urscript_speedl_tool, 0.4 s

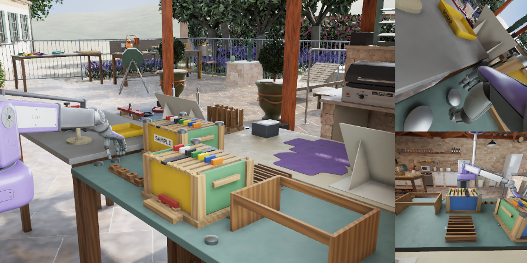R -399 582 1803, 10 99 -5, 42 0 91, 55, tips 15 12 122, 21 82 123, 4 83 123, -13 83 120, -28 85 106. Base. Camera 1398, 0 25 97, 100 0 0

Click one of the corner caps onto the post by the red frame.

speedl(in_tool([0.005, -0.002, 0.033, 0.00, 0.00, 0.00]), a=5)
rq_move(103)
set_thumb([0.000, 0.000, 0.000])
set_index([0.000, 0.000, 0.000])
set_middle([0.000, 0.000, 0.000])
set_ring([0.000, 0.000, 0.000])
set_little([0.000, 0.000, 0.000])
set_base([0.000, 0.000, 0.000])
